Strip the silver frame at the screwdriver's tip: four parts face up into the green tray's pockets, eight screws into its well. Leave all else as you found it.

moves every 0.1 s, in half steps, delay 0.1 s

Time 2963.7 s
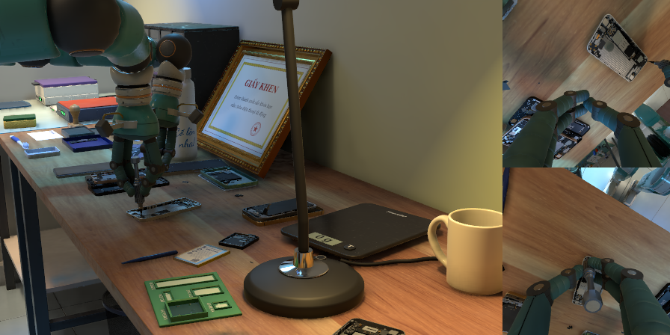C514 R448582541500600500416500555004t500489645i512510646m488511645e447507468 L450583581480595477467471410000t500504644i512496646m488495646e388524608

R497498505
R493500509
R493502507
Li500502500
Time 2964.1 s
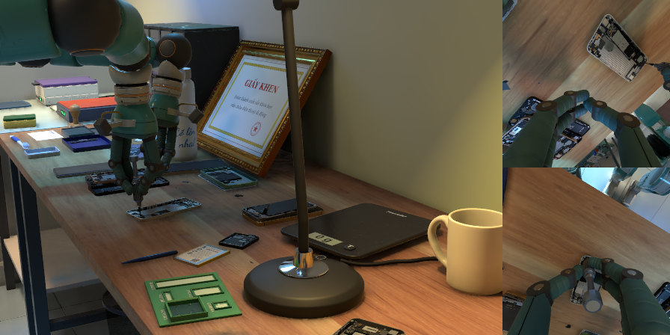C514 R447582542500600500416500554004t500489645i512510646m488511645e447507469 L450583581481595477467471410000t500504644i512496646m488495646e388524608

R500504500
R500506500
hold
R500504500 Li500501499
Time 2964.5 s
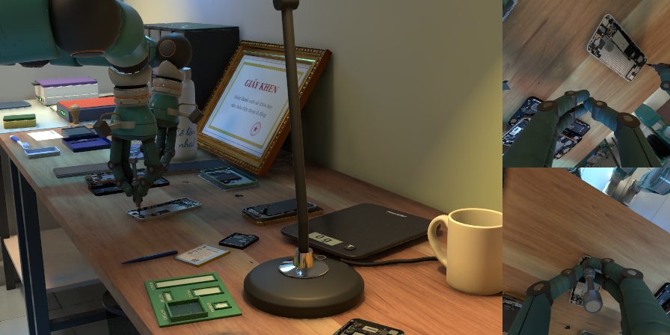C514 R447583542500600500416500555004t500489645i512510646m488511645e447507469 L450583581481595477467471410000t500505644i512497647m488495646e388524608

hold
hold
R500498498
R500494498
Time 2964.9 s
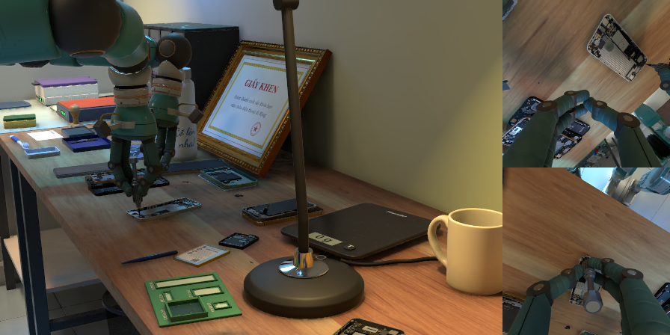C514 R447583542500600500416500555004t500489645i512510646m488511645e447507469 L450583581481595477467471410000t500505644i512497646m488495646e388524608

R500494500
hold
R506498497
R509500494
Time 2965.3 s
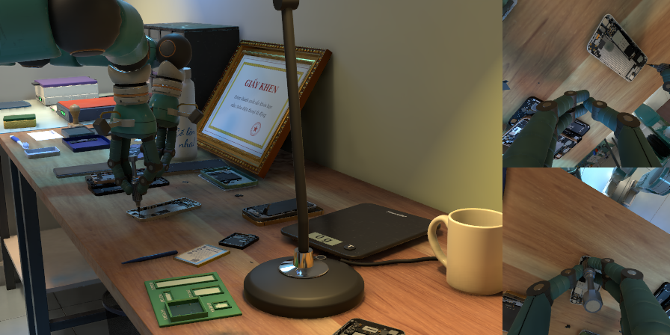C514 R447582542500600500416500554004t500489645i512510646m488511645e447507469 L450583581481595477467471410000t500505644i512497646m488495646e388524608

R507502495
R502504498
R500504500
R500504500
